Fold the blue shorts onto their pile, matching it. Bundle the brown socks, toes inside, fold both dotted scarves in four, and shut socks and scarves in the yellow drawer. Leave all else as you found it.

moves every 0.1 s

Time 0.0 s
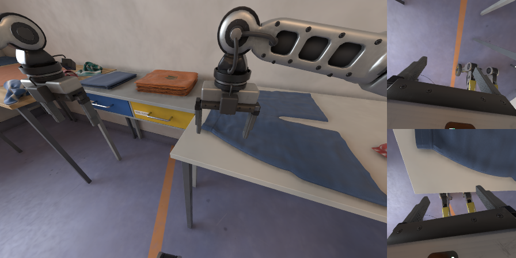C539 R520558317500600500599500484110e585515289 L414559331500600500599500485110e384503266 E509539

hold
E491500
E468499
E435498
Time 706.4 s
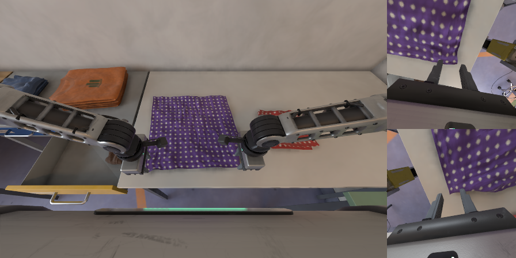C557 R543620291500600502498498600040e610539285 L459620288500600502503502400040e395532289 E500557

R500501499 L500501499
L499500500500501500500
hold
hold
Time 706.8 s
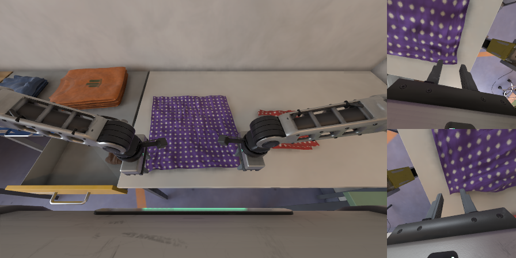C557 R543620291500600502498498600040e610539285 L459620288500600502502502400040e394533288 E500557

R500502500 L500503500
R501505500 L500506500
R501509499 L500509499
R501512499 L500512498499500500500
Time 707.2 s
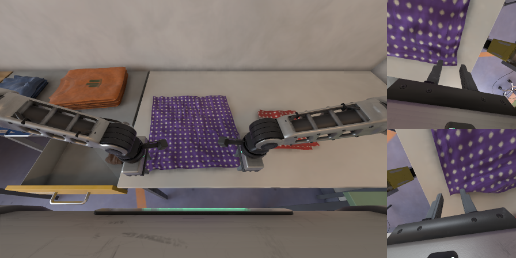C557 R544622291500600502498498600040e610540285 L459623288500600502502502400040e394534288 E500557

R501515499 L500514498
R501516499499500500500 L500516499
R501514498 L500514499e501514497
R501511499 L500512498e499515495
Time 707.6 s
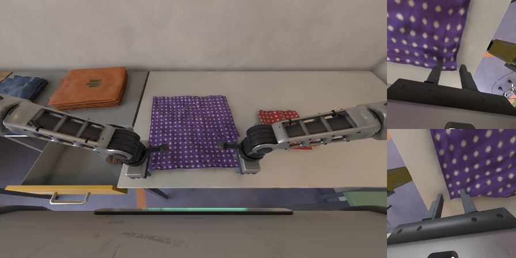C557 R544629290500600501498499600040e609543285 L459629287500600501502501400040e395539288 E500557

R501509499 L500509498
R501506500 L500506500
hold
hold
hold
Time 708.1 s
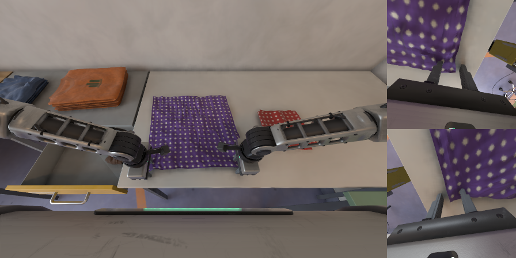C557 R544630290500600501498499600040e609544285 L459631287500600502502502400040e395542288 E500557

R501502500500500500495 L500502500499500500495
hold
hold
hold
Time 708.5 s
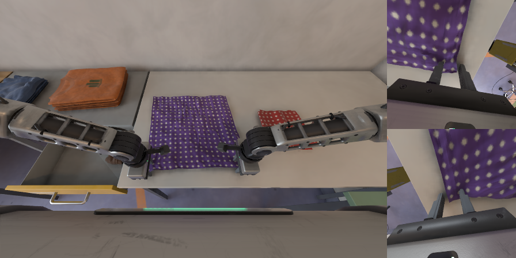C557 R544630290500600502498498600035e609544285 L459631287500600502502502400035e395542288 E500557

R500502500499500500495 L500502499499500500495
hold
hold
R501502499499500500495 L500502499500500500493
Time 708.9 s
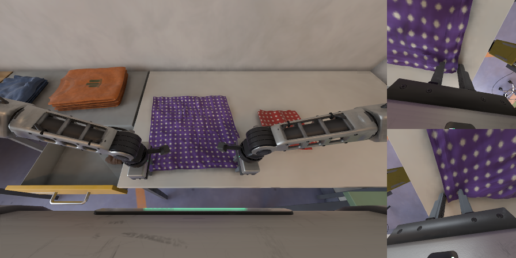C557 R544630291500600502498498600026e609544285 L459631287500600502502502400024e395542288 E500557

hold
R501502499499500500497
hold
R500502499500501499496 L499501499499500500496
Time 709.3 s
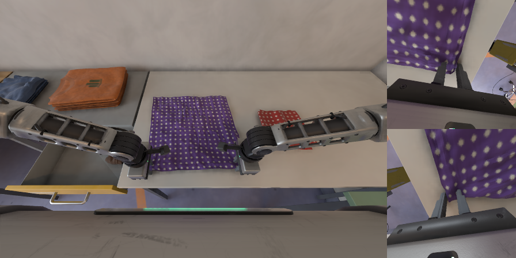C557 R544630290499600501497499600023e609544285 L459631287500600502502502400024e395542288 E500557

hold
R500502499499500500500
hold
R501502500499500500493 L500501499499500500494
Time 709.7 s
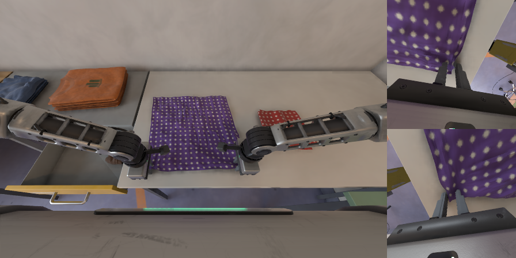C557 R544630290500600501498499600014e609544285 L459630287500600502502502400014e395542288 E500557

hold
hold
R500502499500500500500
R500502499500500500496 L500501499500500500496
hold
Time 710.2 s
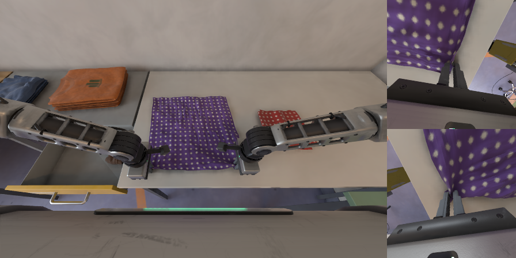C557 R544630290500600501498499600009e609544285 L459630287500600501502501400010e395542288 E500557

R501501499
hold
R501502499500500500497 L499501500499499500497
L499501500499499500497
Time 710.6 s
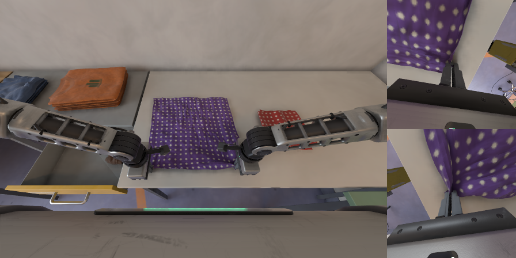C557 R544630290500600502498498600004e609544285 L459630287500600501502501400005e395542288 E500557

R500502500499500500504 L499502500500500500500
hold
R501501500500500499495 L499501500500500500495
hold
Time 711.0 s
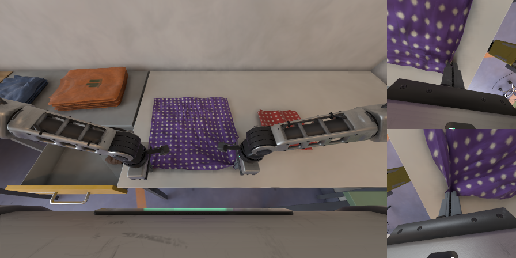C557 R544630290500600501498499600002e609544285 L459630287501600501502501400002e395542288 E500557

R500502500
hold
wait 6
R500498501 L499498501
R500493501 L499493502
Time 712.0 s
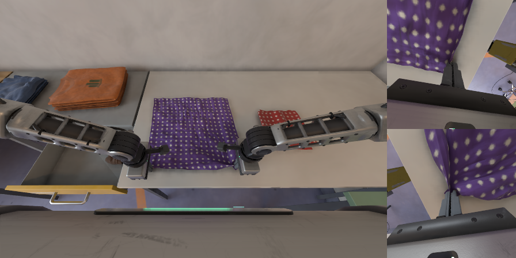C557 R544630290500600501498499600002e609544285 L459630287501600501502501400002e395541287 E500557

R501486501 L500486503
R501481501 L500481503
R500478502 L500477503
R500476503e504486500 L500476504
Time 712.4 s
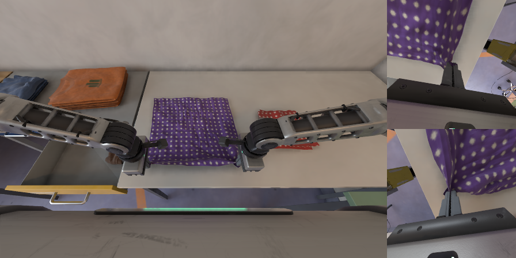C557 R544621291500600501498499600002e611540284 L459621288501600501502501400002e393537287 E500557

R500478502e503485501 L500479504
R500482501 L500482503
R500487501 L500487502
R500491501 L500491502
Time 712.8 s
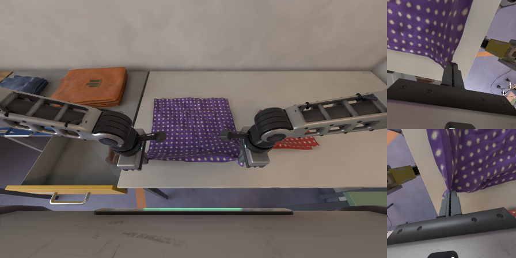C557 R544614292500600501498499600002e612535284 L459614289500600501502501400002e392532286 E500557

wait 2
L500500500
hold
R500500500
hold
R500498500 L499498500
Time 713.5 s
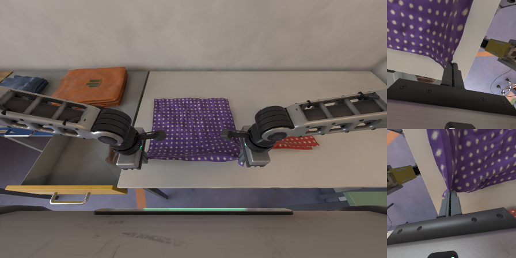C557 R544613292500600501498499600002e612535284 L459613290500600501502501400002e392532286 E500557

R500494501 L499495501
R501489503 L500489503
R501484503 L500484504
R500480504500501500500 L499480505500501501500
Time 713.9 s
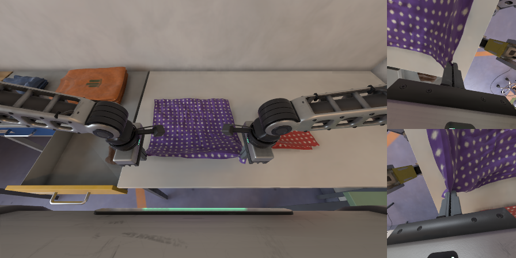C557 R544608293500600501498499600002e613533284 L459608291500600501502501400002e391529285 E500557

R499477505 L499477506
R500475506 L499476507
R500475506501500500500 L499475507501500500500e496483496
R499476506 L499475507e497483496
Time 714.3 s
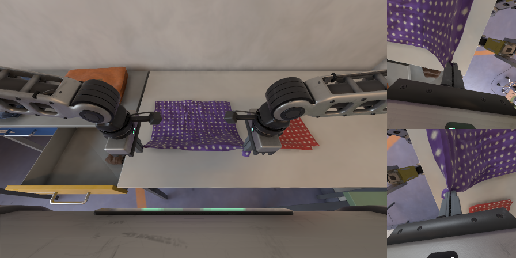C557 R544597295500600502499498600002e614528283 L458597294500600503501503400002e390524284 E500557

R499476506501501500500 L499476508e499486497
R500476507 L499476508500501500500e498488496
R500476507 L499476508e499488496
R500476507 L499476508
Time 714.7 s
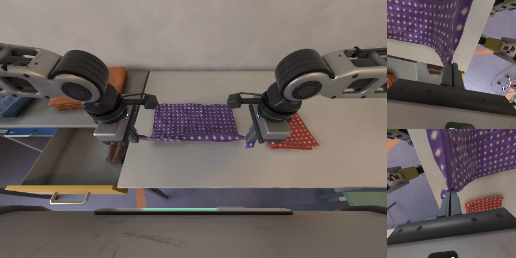C557 R544586298500600503500497600002e614522283 L458587297500600503500503400002e389518282 E500557

R499476507 L499476508
R499476508 L499476508501500500500
R499476508501500500500 L499476509
R500476508e498486499 L498476509
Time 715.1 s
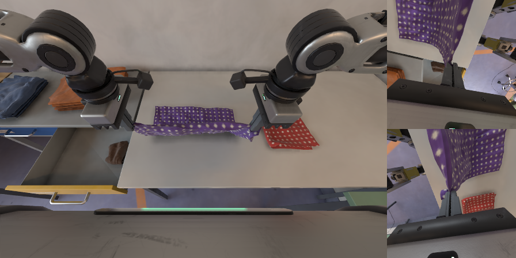C557 R543577301500600503500497600002e614518283 L458577301501600504500504400002e388513281 E500557

R500476509 L499477509
R499477509 L499477509501500501500
R499477509 L498476509
R500478508501500500500 L498478509
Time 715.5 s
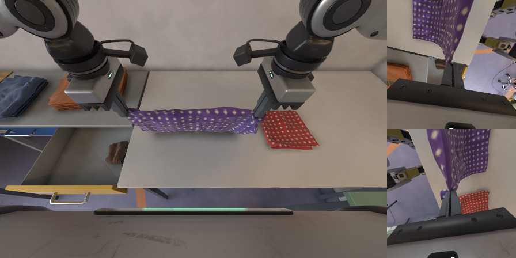C557 R543566305500600504500496600002e612513283 L457566305500600505500505400002e388509280 E500557

R499481508 L499481508
R499486506 L499486506
R500490505 L499490505e501494499
R501494503 L499494503e500494498
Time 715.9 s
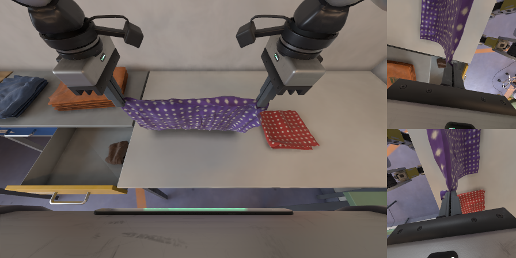C557 R543560308500600505500495600002e612510283 L457560307500600505500505400002e389507280 E500557

R500497501 L500497501501500500500
hold
hold
hold
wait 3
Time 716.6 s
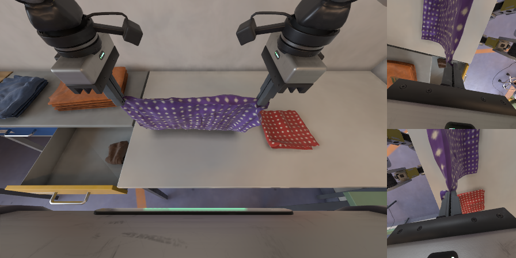C557 R543559308500600505500495600002e611510283 L457559308500600505500505400002e389506279 E500557

R500504497500501500500 L498504500
R498508494 L497509500500501500500
R497514491500501499500 L496514500
R496518490500502499500 L496517500500502500500
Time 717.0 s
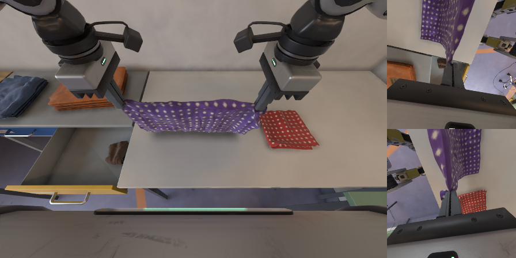C557 R542563305500600505501495600002e611511284 L456563308500600505499505400002e388508279 E500557

R495520491500502500500 L495520500
R495520492500502500500e498505504 L495520500500502501500
R496519494500502500500e499503503 L495519500500502501500
R497518496500502500500 L496518500500502500500
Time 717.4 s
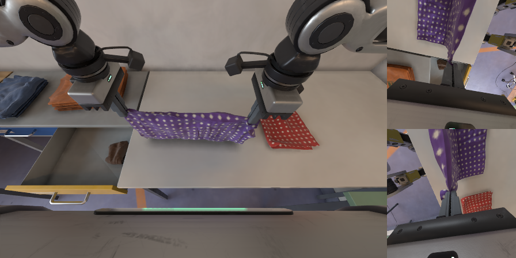C557 R540571302500600505504495600002e610513285 L454571308500600505496505400002e387512279 E500557

R497517497500502500500 L497517500500502500500
R498515499500502500500 L498515501500502500500
R499512501 L499513502
R501511503499501500500 L499511504499501500500
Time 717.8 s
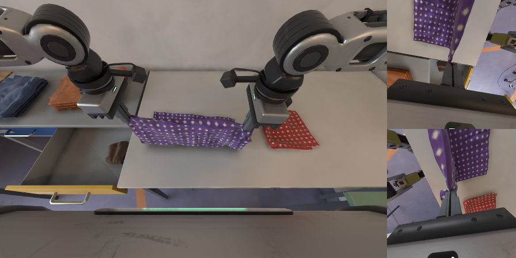C557 R539578302500600505506495600002e609516287 L453578308500600505494505400002e386515279 E500557

R501509508 L500509509
R501508514 L501507514
R502507519499500500500 L501507518499500501500
R502507521 L501507521
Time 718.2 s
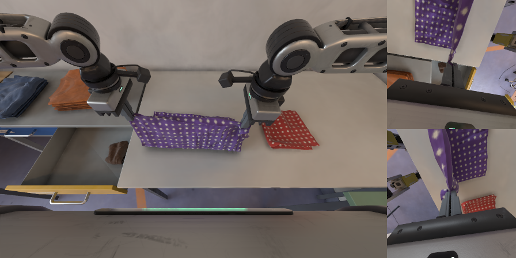C557 R539582307500600503507497600002e609518288 L454582313500600504493504400002e388516282 E500557

R502507522499500500500 L501507522499500500500e510500511
R502508522 L501508522499500500500e509498510
R502510521499500500500 L501509521499500500500e510502511
R502512519498500500500 L501511519499500500500
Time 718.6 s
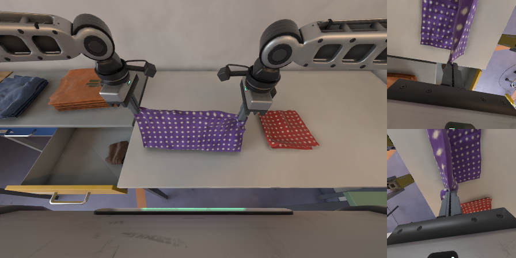C557 R540585316500600501506499600002e607521290 L454585323500600502493502400002e393517287 E500557

R502513519 L501513519498500500500
R502515519499501500500 L501515519
R502516519498500500500 L501516519499500500500
R502517519498500499500 L501517519499500500500
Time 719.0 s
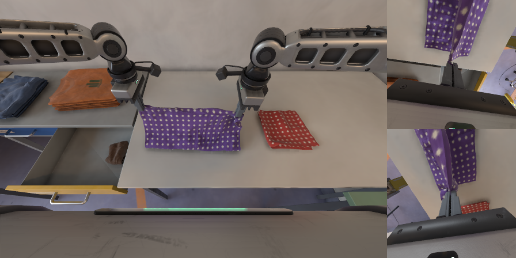C557 R540591323500600499507501600002e604524293 L455591330500600499493499400002e397520291 E500557

R502517518 L501518519498500501500
R502518518499500500500 L501518518498500501500
R502519518498500500500 L501519517498500500500
R502520517497500500500e487507509 L501519517498500500500
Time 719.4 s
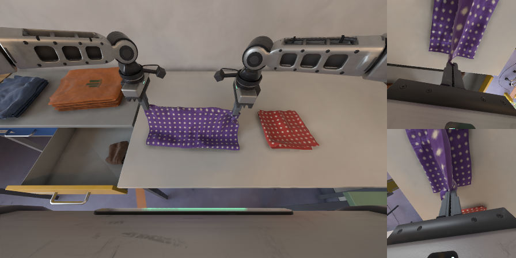C557 R541600332500600496507504600002e600528296 L455600339500600496493496400002e403525296 E500557

R501520517497500500500 L501520517498500500500e515508510
R501520517 L501520517498500500500
R502520515498500500500 L500520516498500500500
R502520513498501500500 L500520513498500500500
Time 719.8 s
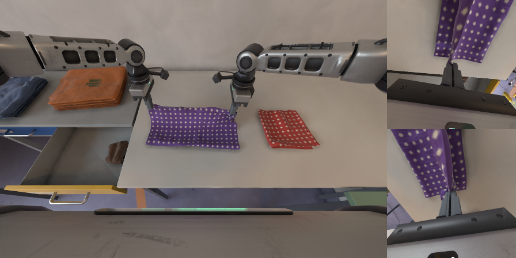C557 R542608339500600492506508599002e594531299 L456608346500600492493492401002e410529300 E500557

R501519511498501500500 L500519511498500500500
R501518510498500499500 L500517509498500500500
R501517508 L500517508
R501516507499500500500 L500516508499500501500
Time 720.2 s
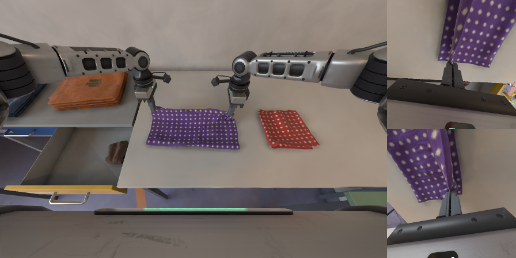C557 R542616344500599489507511599002e589536301 L456616350501599489493489401002e415535303 E500557

R501515507499500500500 L500516507498500501500
R501515507498500500500 L500515507
R501515506 L500514506499500500500
R500514504499500500500 L500514504499500500500
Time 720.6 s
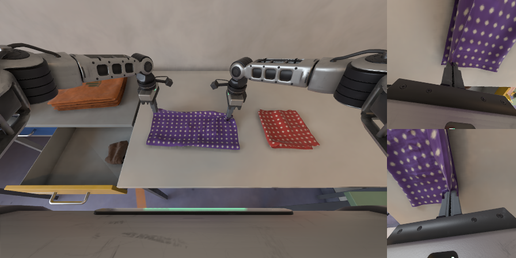C557 R542622346500599487507513599002e585541302 L456622353500599487493487401002e421540304 E500557

R501512503499500500500 L500512503499500500500
R501509502 L499510502499500500500
R500506501499500499500 L500506501
R500504501 L500504500
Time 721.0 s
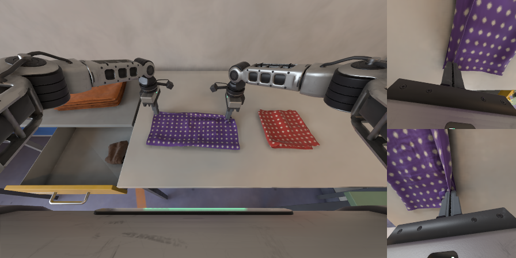C557 R542626348500599485507515599002e582544303 L457626354501599485493486401002e424543304 E500557

hold
R501501500
hold
hold
R500501500500500500510 L499501500500500500510
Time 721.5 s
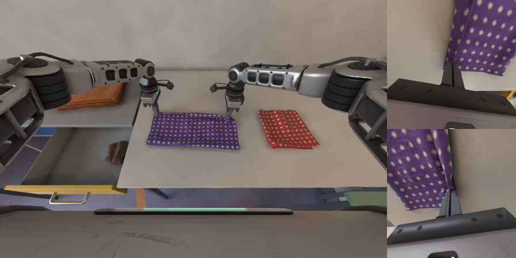C557 R542627348500599485507515599002e582544303 L457627354500599486493486401002e424543304 E500557

R501501501500500500508 L499501500500500500508
R501501502 L500501500
R499500503500500500506 L501501500499500500507
R499500503
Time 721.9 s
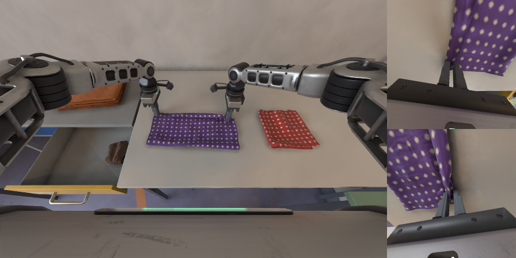C557 R543627348500599485507515599012e581544303 L456627354500599486493486401009e425544304 E500557

R500500503500500500507 L500500500500500500512
R500499503 L500499500
R500498503 L500497501501500501503
R501492503501499501500e502492501 L500493501502499501500
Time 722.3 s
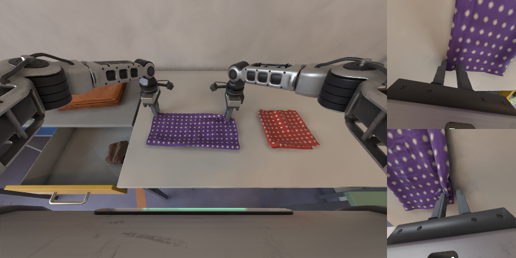C557 R542627350500599485507515599024e580544303 L456627354500599486493486401024e425543304 E500557

R501486502502498501504 L500487500502498500500
R501482502503498500500 L500483499
R502481501502498500500 L501481499501499500505
R501481502502498500500 L501481500502499500500e491484499
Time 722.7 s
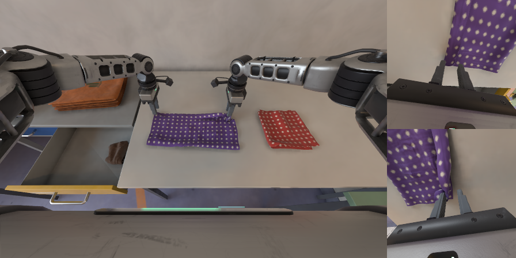C557 R543620350500599488504512599028e584540303 L457621354500599488495488401029e421539304 E500557

R501484501502498500500 L501483499502497500503
R500489500502495500500 L502486498502493500500
R500493500501493501503 L502490496502489500500
R499495499501491501500 L505492492502485500500
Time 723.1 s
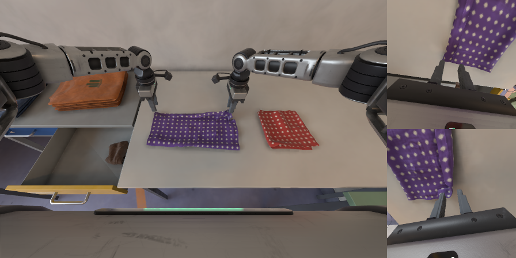C557 R543615351500600491497509600029e586537303 L457615353501600492505492400032e417535303 E500557

R498496497502490500500 L508492489502483500505
R498496495503490500500 L511492485502484500500
R498497495502490501500 L512493483502484500500
R498497495502490501500 L514494481502483499500
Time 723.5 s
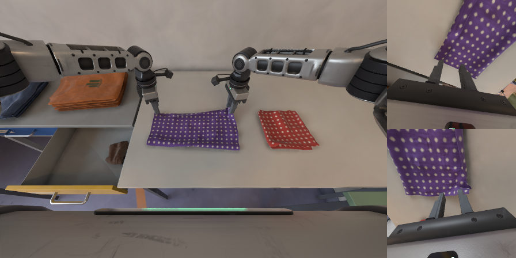C557 R542614349501600494482506598031e588536302 L462612347502600495529495405037e412532302 E500557

R497497494502489501500 L515494480502483499505e493491497
R497498493502489500500 L515495478502483500500e495490498
R497498493502490500500e505496498 L516495479502483500500
R497498493502490501500e505495498 L517497480502483500500
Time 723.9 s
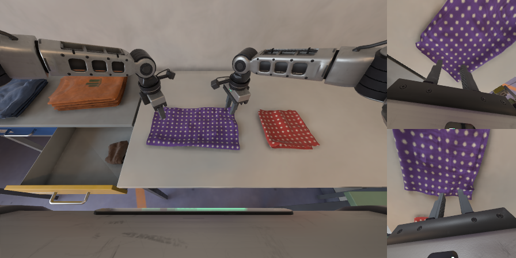C557 R541612346501600498466503594031e591534301 L468609338504600500552498415042e410528301 E500557

R496498494502490501500 L517497482502483500504
R496501494501491500500 L516499483502483499500
R497500494501491500497 L515500485502483499500
R497500494501492500500 L515501486501482499500
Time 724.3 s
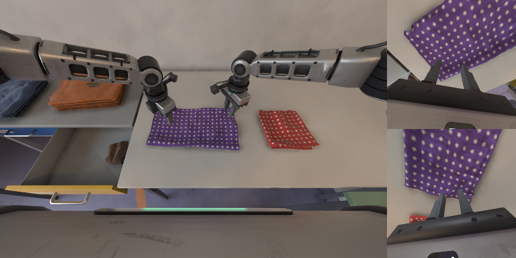C557 R539612344500600500453500588028e592534300 L475608331504600505572500431046e412527301 E500557

R497500494500493500500 L515501486501482500500
R496501494500493500500 L516501487501482500500
R495502494500492500500 L516502488501482499500
R496502494500492500500 L517503488502482499500
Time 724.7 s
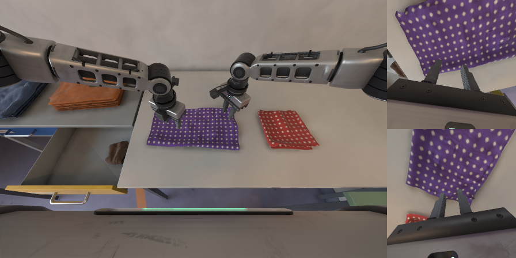C557 R538612341500600500444500583028e592534300 L482609325503600507588501453046e415528303 E500557

R496502494500493500497 L517503489502482499500
R496503494500493500500 L518503489502482499500
R495503494499493500500 L518504489501482499500e517503506
R495503495499494500500 L516505491501484499500
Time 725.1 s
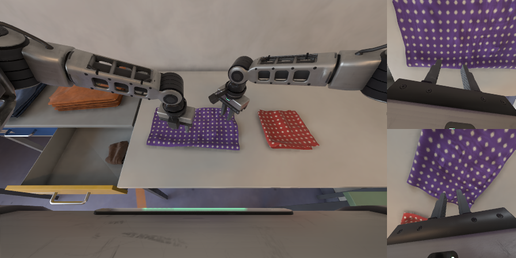C557 R536614338500600500435500576025e592534300 L489611320502599510597501478046e422530306 E500557

R496503496500495500500 L513504494501487499500
R498502497500496500500 L510503495501490499500
R498501497500497500500 L507502496501493500500
L503502497500497500500
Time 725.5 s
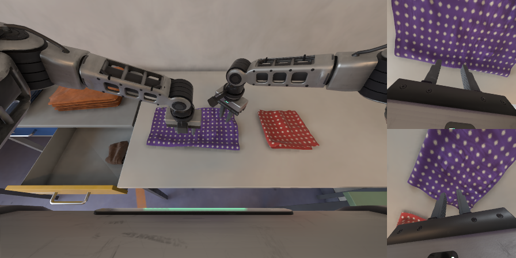C557 R535614337500600500430500572025e592535300 L494612318501599512600500493046e426532307 E500557

R500501500
hold
hold
R501500502500501500500 L497499504500502500500
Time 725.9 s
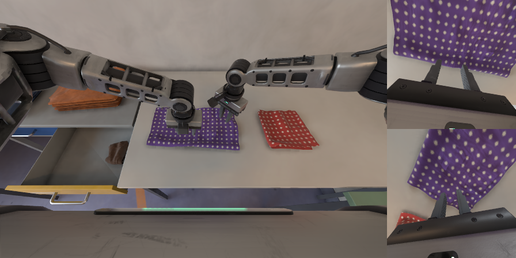C557 R535615337500600500430500571025e592535300 L494612318501599512600500494046e426532307 E500557

R501499504500503500500 L493499507500505500500
R502499507500505500500 L488498512500510500500
R503499509501507500500 L484498515500513500497
R503499511501508499500 L482498518500515500500
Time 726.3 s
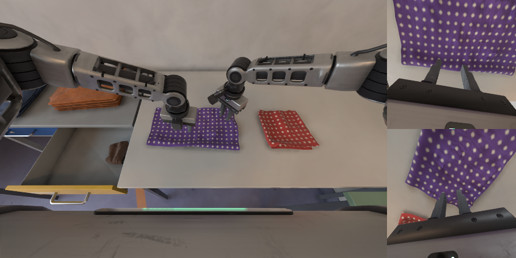C557 R536614340500600500435500576025e591535300 L489612322502599512598500481043e422531305 E500557

R503499511501508499503 L481499519500516501500
R504499511500509499500 L481499519500517501500
R504499511500509499500 L481499519499517500500
R504500511501509499500e495497503 L482499519499517500500
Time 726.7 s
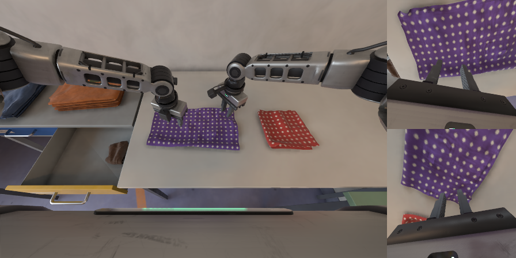C557 R537614344502600501444500583028e589535301 L482611329504599511592500460043e415530303 E500557

R504500511501509499500 L483499518500517500497e493496497
R504499511501508500500 L484500518500517500500
R503499511500508500503 L485500518500517501500
R504500510500509499500 L485500517500517501500
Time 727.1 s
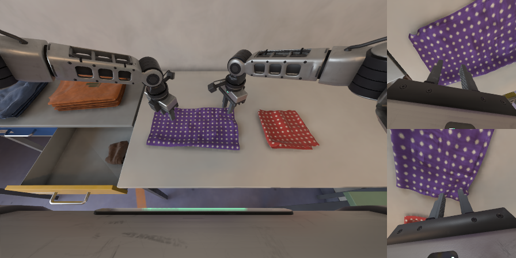C557 R539614349503600501456500590031e587535302 L475611337507599508579500439040e412529302 E500557

R504500510501509499500 L486500517500517501500
R503501509501509500500 L486501517500517502500
R503501509502509501500 L487502517501517503497
R503502509502508501500 L488503517501516503497
